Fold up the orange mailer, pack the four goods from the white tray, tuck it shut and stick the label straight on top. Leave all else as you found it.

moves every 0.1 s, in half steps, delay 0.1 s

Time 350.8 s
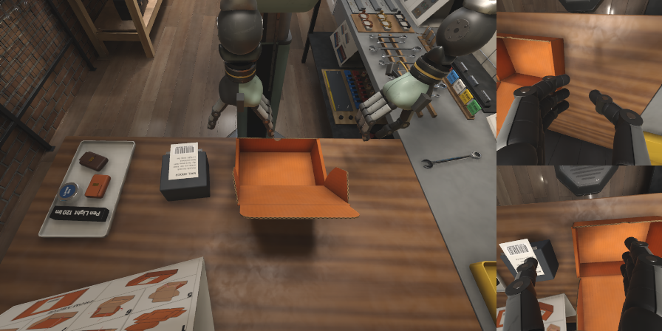C559 R497610347500600500600500501126t500425645i523574646m500574647r477574647e430509359 L578608341474596487597526497029t500524645i523477646m500477646r477477647e651522398

hold
R495498502i500499500r500499500
R473500503t500504500i500496500m500496500r500496500
R446500502497500499500t500507500i500492500m500493500r500493500e453498521
R421500500495500498500t500510500i500490500m500491500r500491500e428502535
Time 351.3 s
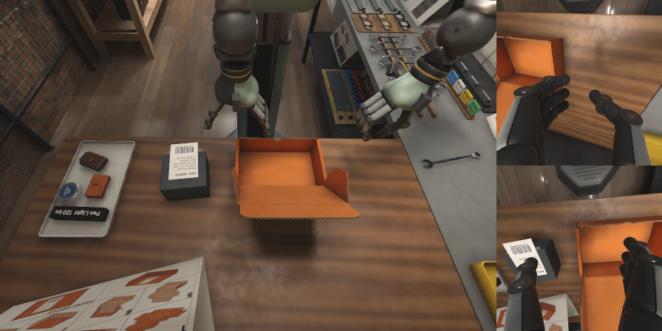C559 R493610347500600500600500501126t500427646i523571647m500571647r477571647e428510360 L579608341474596487597526497029t500524645i523477646m500477646r477477647e651522398

R402502501t500510499i500490500m500490499r500490499e415508545
R388504500496500500500t500509499i500490500m500490499r500490499e405514558
R382502501496500500500t500507500i500490500m500490500r500490500e402518570
R380502501496502500500t500506500i500489500m500490500r500490500e404524579
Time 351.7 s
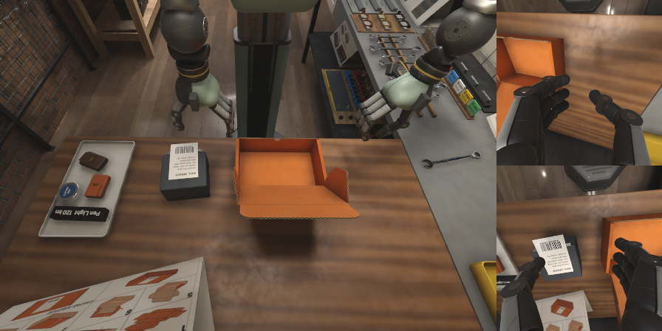C559 R472611346501600496600499501102t500438645i523558647m500558646r477558647e409511371 L578608341474596487597526497029t500524645i523477646m500477646r477477647e651522398

R380502501494502501500t500506500i500489500m500489500r500489500e411530584
R379502500494500501500t500507500i500490500m500489500r500489500e419536589
R381502499496500500500t500508499i500495500m500495500r500496500e429542591
R381502499496500500500t500509499i500496500m500496500r500496500e440546591
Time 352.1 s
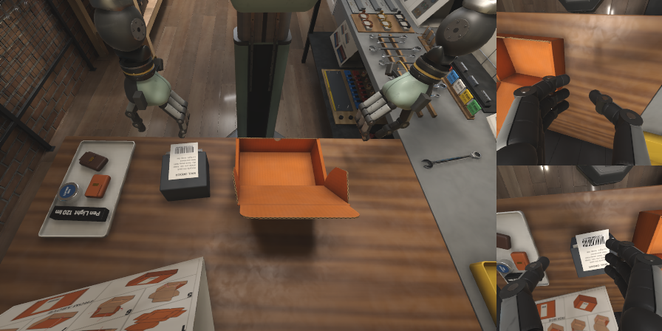C559 R448611346502600493600498500085t500444646i523547647m500547647r477547647e389518390 L578608341474596487597526497029t500524645i523477646m500477646r477477647e651522398

R381502499494500501500t500509500e452550588
R381502499494502501500t500505500i500495500m500495500r500495500e461552583
R384502500494502501500t500499500i500499500m500499500r500499500e474550573
R388502500t500501500
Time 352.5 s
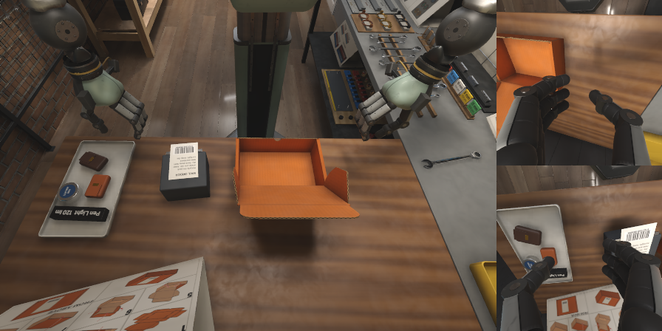C559 R422612345503599489600497500073t500452645i523543647m500543647r477543647e377529411 L578608341474596487597526497029t500524645i523477646m500477646r477477647e651522398

R397502500496500502500t500503500i500499500m500499500r500499500
R414500499496500502500t500514499i500494500m500493500r500493500
R436500500496500502500t500501500i500501500m500501500r500501500
R452498500496500502500t500499500r500502500
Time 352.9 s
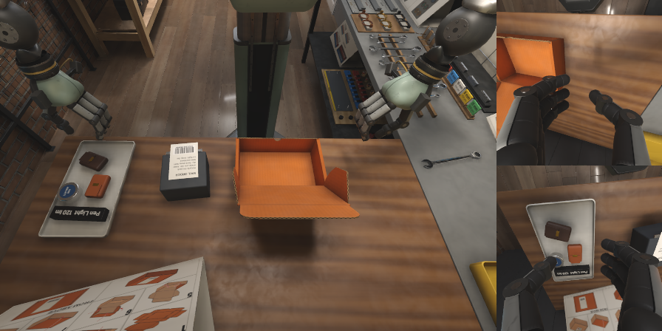C559 R398613345504599486600496500063t500458645i523539647m500539647r477540647e374538423 L578608341474596487597526497029t500524645i523477646m500477646r477477647e651522398

R463498501t500496500m500504500
R481498502
R496498502
hold
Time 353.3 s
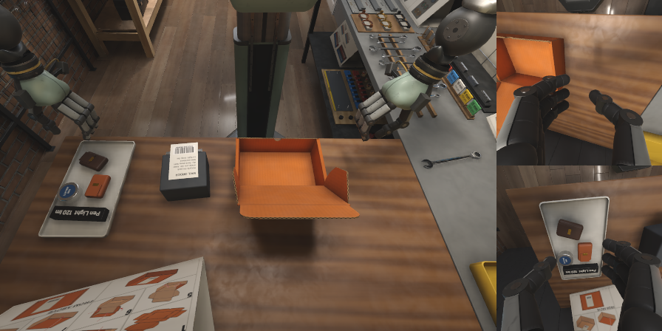C559 R391613345504599484600496500070t500455645i523543647m500543647r477543647e373540426 L578608341474596487597526497029t500524645i523477646m500477646r477477647e651522398

hold
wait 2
R504496500
hold
hold
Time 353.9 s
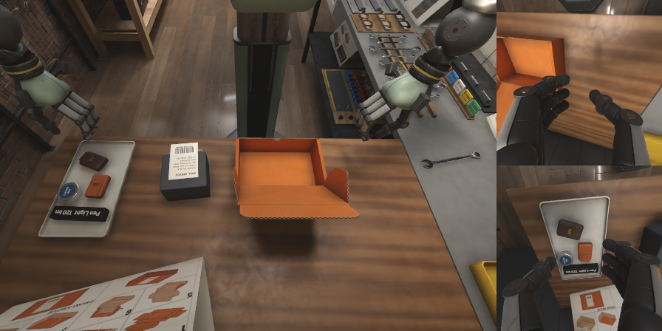C559 R391613345503599484600497500070t500455645i523543647m500543647r477543647e373540426 L578608341474596487597526497029t500524645i523477646m500477646r477477647e651522398

hold
R498506501502482504500t500504500i500497500m500497500r500497500
R494514501504462505500i500498500m500498500r500498500
R492520501507446506500t500513499i500493500m500493500r500493500
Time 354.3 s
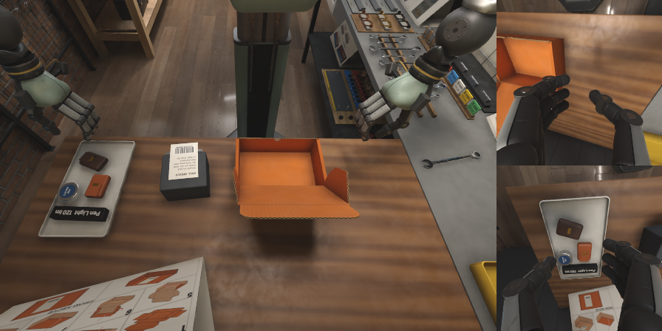C559 R392613344503599485600498505069t500456645i523542647m500542647r477542647e373539425 L578608341474596487597526497029t500524645i523477646m500477646r477477647e651522398

R489526500508434507500t500502500i500498500m500498500r500498500
R489528500506428508500t500507500i500496500m500496500r500496500
R489528500506428508500t500497500i500501500m500501500r500501500
R489528500508428507500t500497500
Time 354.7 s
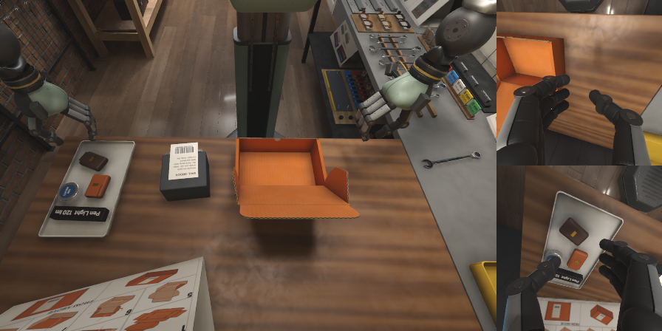C559 R389618344504600491590500544058t500462645i523538647m500538647r477538647e374537420 L578608341474596487597526497029t500524645i523477646m500477646r477477647e651522398

R489534500508430507500
R491546500505436506500
R491556500505446506500
R495560502502468504500
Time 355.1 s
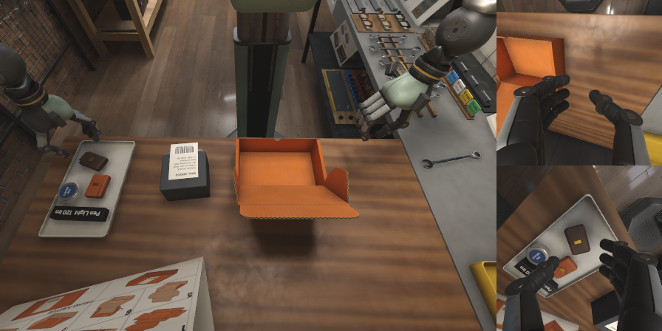C559 R387628344501600499550500587061t500460645i523539647m500539647r477539647e376535414 L578608341474596487597526497029t500524645i523477646m500477646r477477647e651522398

R499560503
R502552504
R502538504500500500500
R501528502e503512488 Le498502496
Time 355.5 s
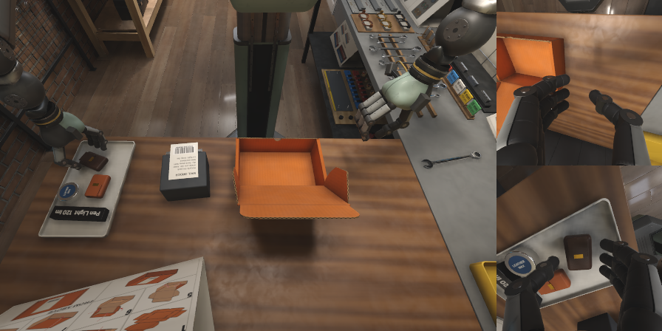C559 R386641344500600500537500593061t500460645i523539647m500539647r477539647e377537409 L578608341474596487597526497029t500524645i523477646m500477646r477477647e651522398

R503522501
hold
R501500502
hold
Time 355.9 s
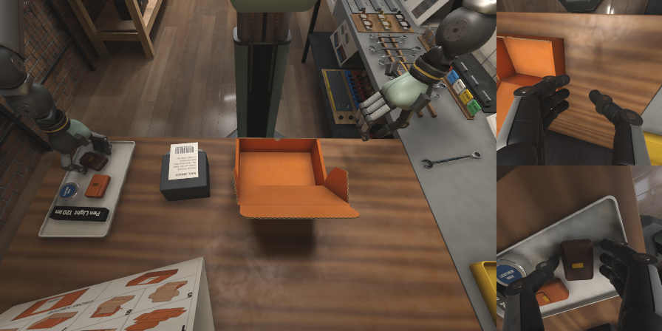C559 R386646344500600501537499593061t500460645i523539647m500539647r477539647e377539408 L578608341474596487597526497029t500524645i523477646m500477646r477477647e651522398

hold
Rt500504500i500496500m500496500r500496500
Rt500505500i500495500m500495500r500495500
Rt500505500i500495500m500495500r500495500
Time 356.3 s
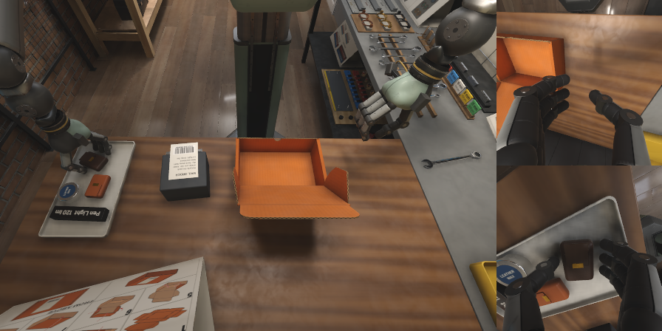C559 R386646344500600500537500593060t500460645i523538647m500538647r477538647e377539408 L578608341474596487597526497029t500524645i523477646m500477646r477477647e651522398

Rt500505500i500495500m500495500r500495500
Rt500505500i500495500m500495500r500495500
Rt500505500i500495500m500495500r500495500
Rt500505500i500495500m500495500r500495500
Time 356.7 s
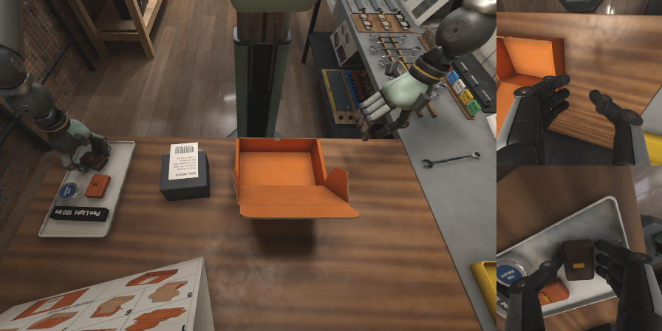C559 R386646344500600500537500593047t500466645i523532647m500532647r477532647e377539408 L578608341474596487597526497029t500524645i523477646m500477646r477477647e651522398

Rt500499500i500495500m500495500r500495500
Rt500503499i500498499m500499499r500498499
Rt500509498i500497499m500497499r500497499
Rt500515497i500496499m500496499r500495499
Rt500515497i500495499m500494499
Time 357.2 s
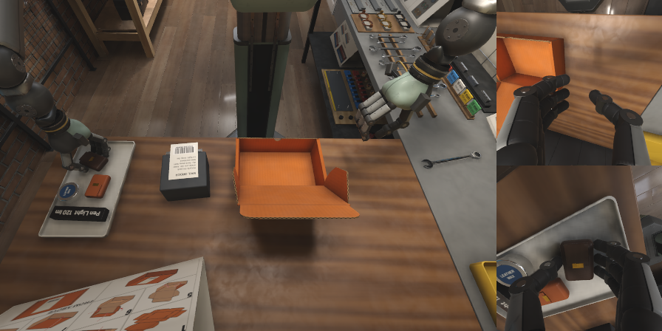C559 R386646344500600500537500593045t500466645i523529647m500529647r477529647e377539408 L578608341474596487597526497029t500524645i523477646m500477646r477477647e651522398

Ri500493499m500493499r500493499
hold
hold
R501478502
R503456501
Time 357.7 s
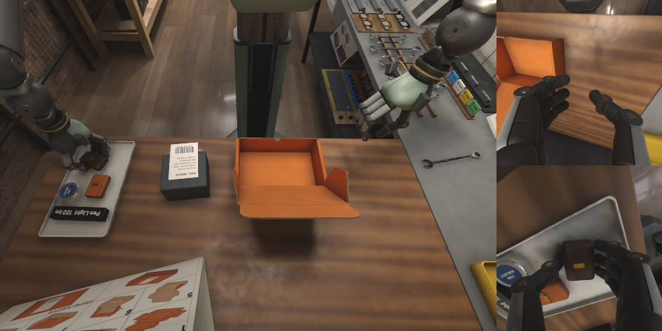C559 R386646344500600500537500593043t500469645i523530647m500530647r477530647e377539408 L578608341474596487597526497029t500524645i523477646m500477646r477477647e651522398

R503436501
R506422504500502500500
R528406503500508500500
R554398502500518500500
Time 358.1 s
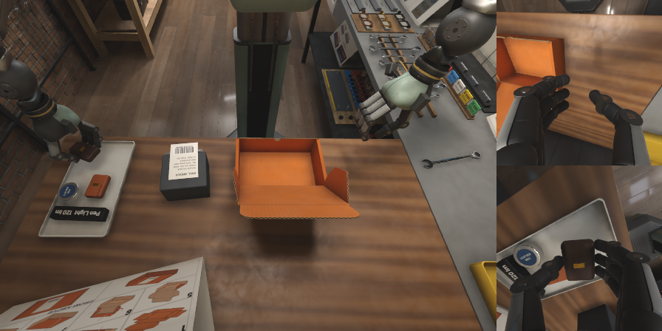C559 R386634344500600500537500593043t500469645i523530647m500530647r477530647e376537412 L578608341474596487597526497029t500524645i523477646m500477646r477477647e651522398

R587416503501530502500e509468481
R614444504503538501500e515456460
R628464502502542499500e519460450
R633478504500546500500e526464440
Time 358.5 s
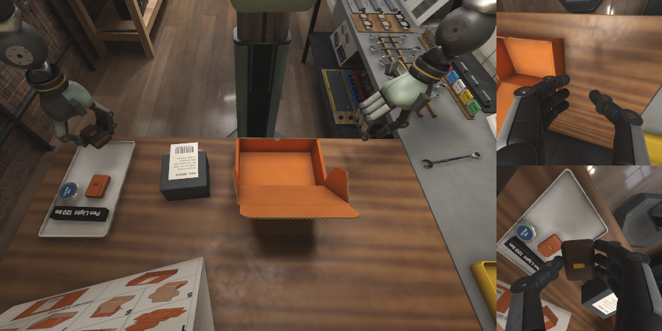C559 R407615344499600500559501581043t500469645i523530647m500530647r477530647e377531410 L578608341474596487597526497029t500524645i523477646m500477646r477477647e651522398

R634488505500546500500e532466431
R634494505501546497500e543468421
R636498505501544497500e552466415
R637500502501544497500e565456411
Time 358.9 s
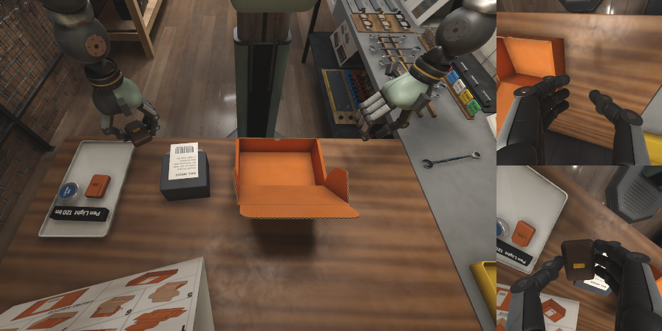C559 R435613344499600500583501556043t500469645i523530647m500530647r477530647e384524395 L578608341474596487597526497029t500524645i523477646m500477646r477477647e651522398

R635500503499542498500e578460410
R632500502499540498500e586472413
R634500501501538497500e593486414
R632500500501536497500e603490421
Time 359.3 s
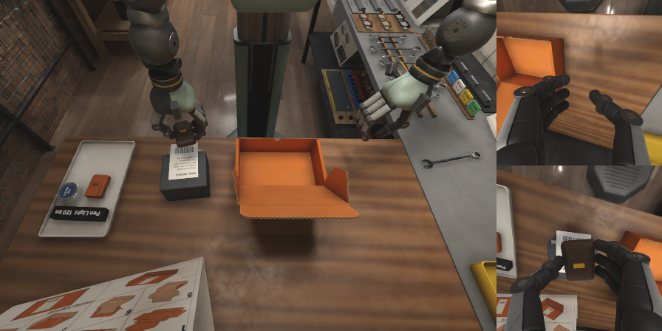C559 R464614344499600500596501528043t500469645i523530647m500530647r477530647e401516376 L578608341474596487597526497029t500524645i523477646m500477646r477477647e651522398

R631502498499532498500e610494428
R633502497499528498500e614502436
R629502494499522498500e614506446
R629504490499516498500e618508455
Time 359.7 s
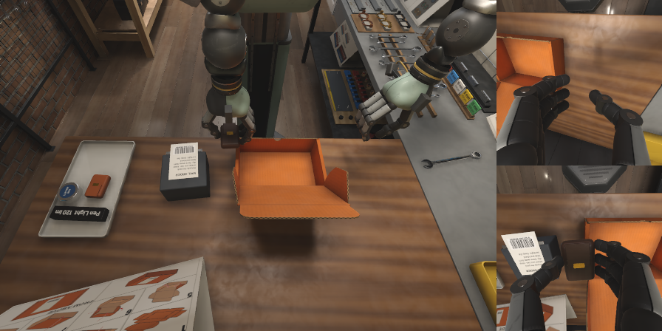C559 R494614343499600501600501506043t500469645i523530647m500530647r477530647e425514360 L578608341474596487597526497029t500524645i523477646m500477646r477477647e651522398

R630506487499508498500e624512464
R628510482e625514475
R616522470e620522483
R600534455
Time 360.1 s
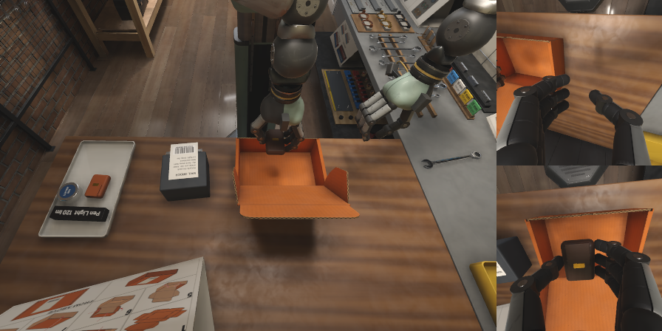C559 R519616340499600501600501500043t500469645i523530647m500530647r477530647e452516352 L578608341474596487597526497029t500524645i523477646m500477646r477477647e651522398

R560542449
R521550449
R496560467
R493568490
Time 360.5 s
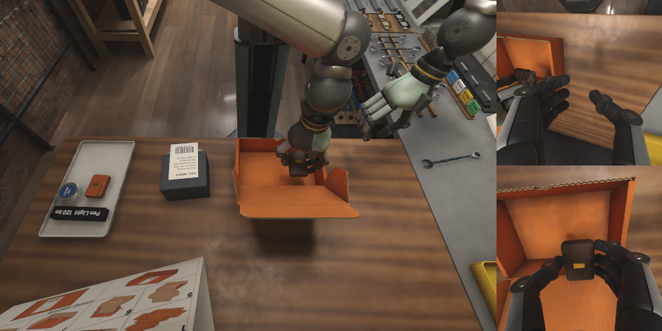C559 R534627329499600501600501500043t500469645i523530647m500530647r477530647e470524350 L579608341474596487597526497029t500524645i523477646m500477646r477477647e651522398

R496566500
R496560502
R497552503
R497540503
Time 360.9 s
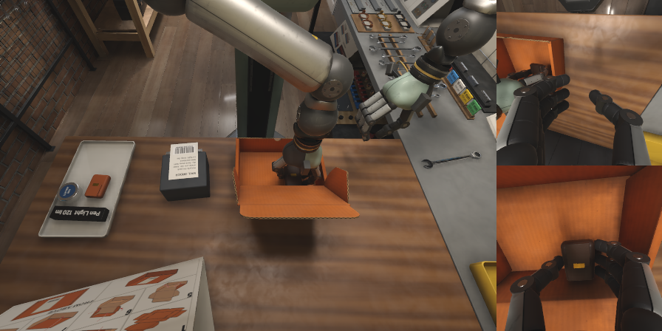C559 R533641328499600501600501500043t500469645i523530647m500530647r477530647e472533350 L579608341474596487597526497029t500524645i523477646m500477646r477477647e651522398

R498526501
R496516502
R496506502
hold
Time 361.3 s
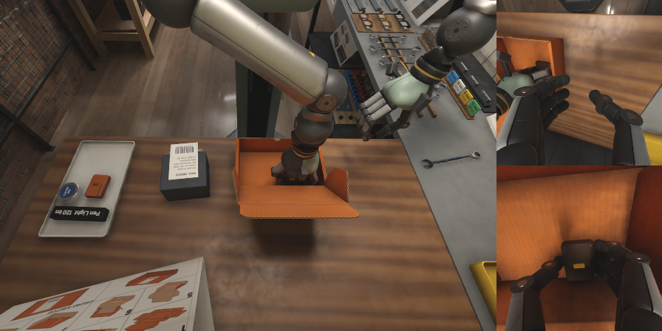C559 R534647328500600500600500500043t500469645i523530647m500530647r477530647e473538350 L578608341474596487597526497029t500524645i523477646m500477646r477477647e651522398

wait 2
Rt500507498i500496499m500496499r500496499
Rt500500501i500499500m500499500r500499500
Rt500499500i500501500m500501500r500501500
Ri500501500m500501500r500501500
Rt500500499i500501500m500501500r500501500
Rt500499500i500502500m500502500r500502500
Rt500495500i500506500m500506500r500506500
Rt500494500i500507500m500507500r500507500
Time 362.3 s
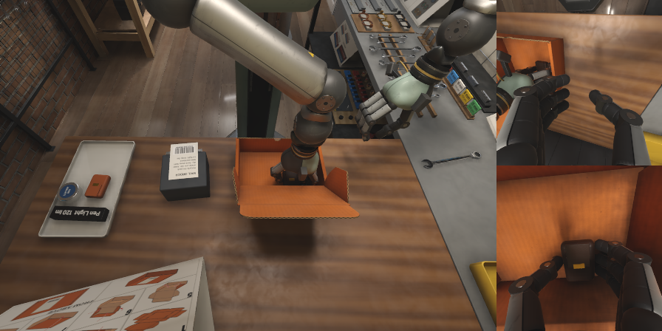C559 R533647328500600500600500500048t500466645i523531647m500532647r477531647e472538350 L578608341474596487597526497029t500524645i523477646m500477646r477477647e651522398

Rt500496500i500507500r500507500
Ri500505500m500505500r500505500
Ri500504500
Rm500502500
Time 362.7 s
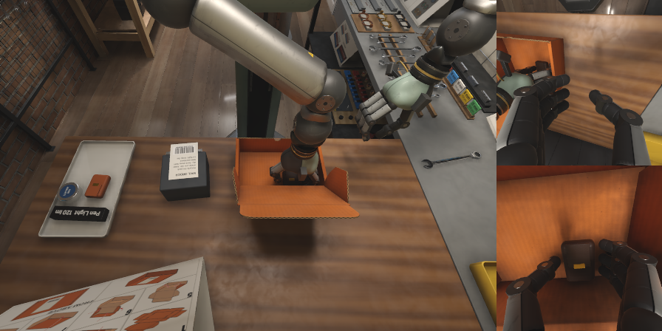C559 R533647328500600500600500500057t500462645i523537646m500537647r477537647e472538350 L578608341474596487597526497029t500524645i523477646m500477646r477477647e651522398

R499494503498500486500i500501500
R502486504497500460500
R502480504496500443500i500498500m500498500r500498500
R504480505495498434500t500501500i500497500
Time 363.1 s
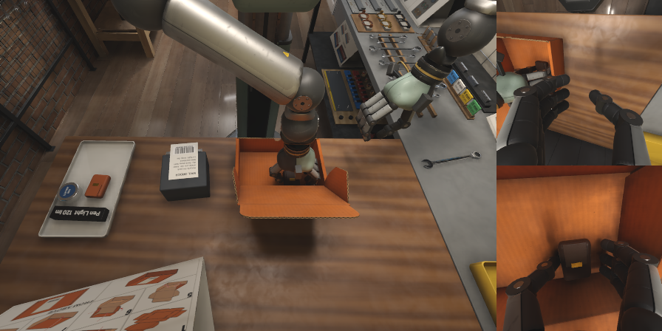C559 R535645328518598499598482500059t500462645i523539646m500539646r477539647e461539349 L579608341474596487596526497029t500524645i523477646m500477646r477477647e651522398

R511482504494498437500t500501500r500497500
R515486504492498444500
R510476507494498468500m500499500r500499500e439522521
R496454511497500499500e489472500
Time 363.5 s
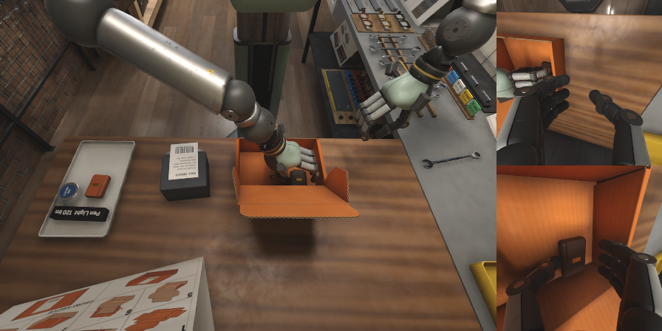C559 R537642329554584496584446503057t500462645i523537646m500537647r477537647e433549353 L578608341474596487597526497029t500524645i523477646m500477646r477477647e651522398

R489436518502500528500e534428483 L501498502
R479428527505500550500e577400476
R458428534507502565500e595392481
R436430538509504568500e600398492
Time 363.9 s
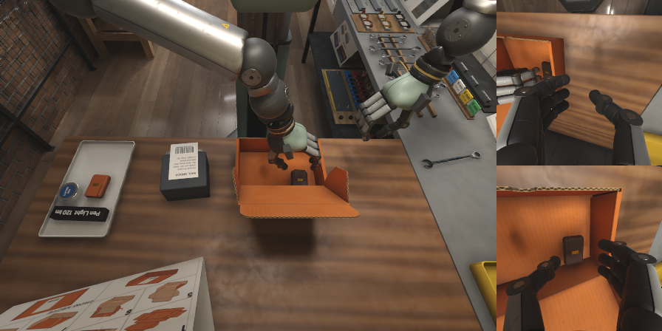C559 R535630332541591496591459503057t500462645i523536646m500537647r477536647e438536352 L578608341474596487597526497029t500524645i523477646m500477646r477477647e651522398

R409444537506504557500e553420505
R389454530503502536500e489442514
R372466527502504519500e433464521
R366474519501508508500e401480529
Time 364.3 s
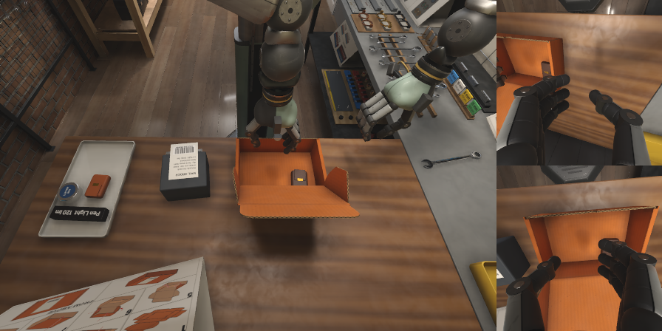C559 R513617340502600499600498500057t500462645i523536646m500537647r477536647e446518352 L579608341474596487597526497029t500524645i523477646m500477646r477477647e651522398

R366480505502516504500e390490539
R370488493503526501500e398488546
R373496481503534501500e411482551
R375500471501542502500e417496550
